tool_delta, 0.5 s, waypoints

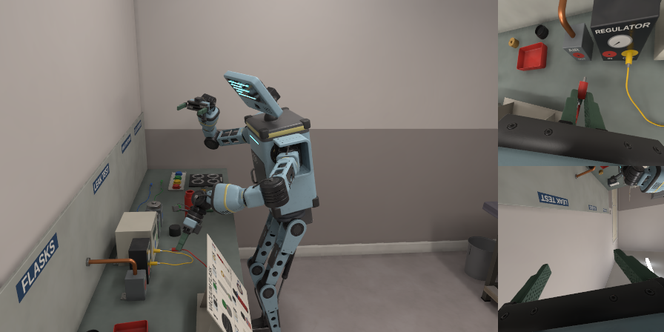R -295 380 1956, -37 7 -92, 93 11 -36, 110. L -258 811 1349, -41 80 -44, -2 47 88, 13. Base. Camera 1776, 1 32 95, 100 -2 0

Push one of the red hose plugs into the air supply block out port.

R500500500 L480496637512495497487 B500500500
